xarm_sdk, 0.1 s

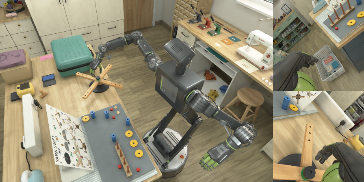R 378 -564 131, 0 0 -100, 98 21 0, 50, tips 15 14 125, 24 79 125, 6 79 126, -10 40 66, -21 39 60. L 200 473 206, 0 1 -100, -98 17 0, 96, tips 15 12 123, 21 -106 124, 4 -106 125, -13 -107 122, -28 -104 102. Base. Camera 752 596 1150, -38 -58 -72, -83 55 0
right.set_servo_cartesian([377.6, -563.6, 131.4, -179.7, 0.2, 102.2])
right.set_gripper_position(442)
right.move_thumb(15.0, 14.3, 124.6)
right.move_index(23.6, 79.4, 125.1)
right.move_middle(6.5, 79.2, 125.6)
right.move_ring(-9.6, 39.9, 65.8)
right.move_little(-21.0, 38.7, 59.8)
left.set_servo_cartesian([199.7, 473.4, 206.2, 179.9, 0.4, -100.0])
left.set_gripper_position(850)
left.move_thumb(15.1, 12.0, 123.1)
left.move_index(21.1, -105.7, 124.2)
left.move_middle(4.0, -106.2, 125.3)
left.move_ring(-12.5, -106.9, 121.5)
left.move_little(-28.1, -104.4, 102.2)
base.move(0.0, 0.0, 0.0)

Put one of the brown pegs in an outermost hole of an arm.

right.set_servo_cartesian([376.8, -565.7, 130.2, -179.8, 0.1, 102.2])
right.move_thumb(14.8, 14.2, 124.2)
right.move_middle(6.5, 79.1, 125.7)
right.move_little(-21.2, 39.2, 59.6)
left.set_servo_cartesian([198.8, 471.1, 207.3, 179.9, 0.4, -100.0])
base.move(1.1, 5.4, 1.3)
